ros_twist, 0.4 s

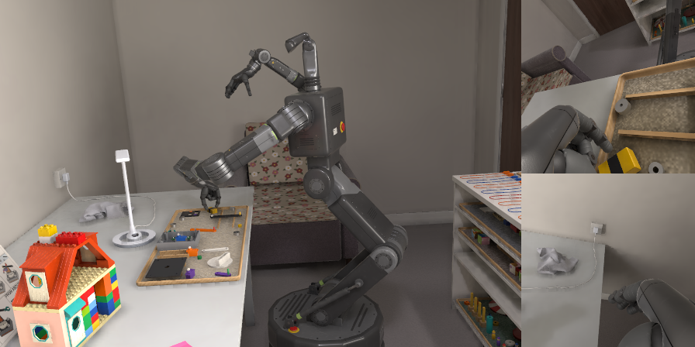R 462 -227 477, -5 41 -91, 99 12 0, 96, tips 15 -12 123, 21 106 124, 4 106 125, -13 107 122, -28 104 102. L 442 160 34, 0 0 -100, 49 87 0, 21, tips 15 -22 124, 15 -72 125, 6 -43 74, -10 -40 66, -22 -39 59. Base. Camera -648 1992 696, 41 -88 -24, -91 -40 -7

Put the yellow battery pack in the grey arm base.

right_twist: {linear: {x: 0.000, y: 0.000, z: 0.000}, angular: {x: 0.00, y: 0.00, z: 0.00}}
right_gripper: {position: 0.096}
right_thumb: {thumb_x: 0.000, thumb_y: 0.000, thumb_z: 0.000}
right_index: {index_x: 0.000, index_y: 0.000, index_z: 0.000}
right_middle: {middle_x: 0.000, middle_y: 0.000, middle_z: 0.000}
right_ring: {ring_x: 0.000, ring_y: 0.000, ring_z: 0.000}
right_little: {little_x: 0.000, little_y: 0.000, little_z: 0.000}
left_twist: {linear: {x: 0.000, y: 0.001, z: -0.011}, angular: {x: 0.00, y: 0.00, z: 0.00}}
left_gripper: {position: 0.019}
left_thumb: {thumb_x: 0.002, thumb_y: -0.002, thumb_z: 0.000}
left_index: {index_x: 0.000, index_y: 0.004, index_z: 0.000}
left_middle: {middle_x: 0.000, middle_y: 0.000, middle_z: 0.000}
left_ring: {ring_x: 0.000, ring_y: 0.000, ring_z: 0.000}
left_little: {little_x: 0.000, little_y: 0.000, little_z: 0.000}
cmd_vel: {linear: {x: 0.000, y: 0.000}, angular: {z: 0.000}}
